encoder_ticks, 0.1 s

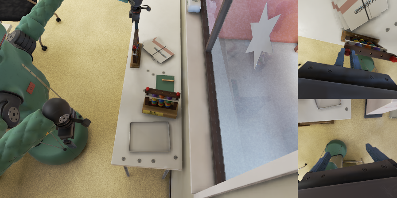R joints 7 118 21 127 129 -93 42, 470 -402 385, 0 0 -100, 0 -100 0, 110. L joints 117 59 -112 97 104 -90 26, 786 433 205, 0 0 -100, -16 -99 0, 18. Torso joints 451. Base. Camera 731 -736 1221, 7 49 -87, 99 -10 3
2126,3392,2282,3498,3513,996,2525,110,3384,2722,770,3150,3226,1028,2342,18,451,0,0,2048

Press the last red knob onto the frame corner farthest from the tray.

2126,3392,2282,3498,3513,995,2525,110,3384,2722,771,3150,3226,1028,2342,0,451,0,0,2048
